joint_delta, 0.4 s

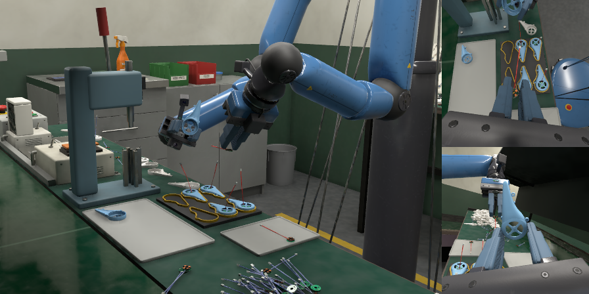R joints -1 14 52 103 -94 40, 479 11 175, 2 97 23, 90 -12 42, 39. L joints 19 -6 118 42 -105 88, 426 181 184, 24 -60 -77, -97 -12 -21, 15. Torso joints 718. Base. Camera 740 1178 426, -28 -93 -24, -96 28 1

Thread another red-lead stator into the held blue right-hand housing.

R500499501500500501490 L388551557444503480491 B500500500
